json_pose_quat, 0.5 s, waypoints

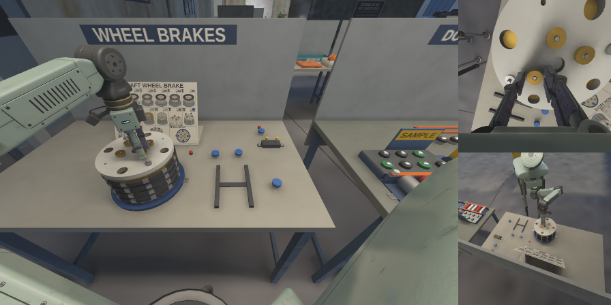R 716 -45 183, 0 0 -100, 99 -14 0, 35. Base. Head -34 40. Camera 226 -48 510, 63 -43 -64, -56 -83 0
{"arm": {"position": [0.716, -0.045, 0.183], "rotation": [0.001, 0.754, 0.656, 0.000], "gripper": 0.035}, "base": [0.000, 0.000, 0.000], "head": [-0.599, 0.699]}

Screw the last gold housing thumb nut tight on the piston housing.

{"arm": {"rotation": [-0.001, 0.947, 0.321, -0.001], "gripper": 0.024}, "base": [0.001, 0.001, 0.000], "head": [-0.598, 0.699]}
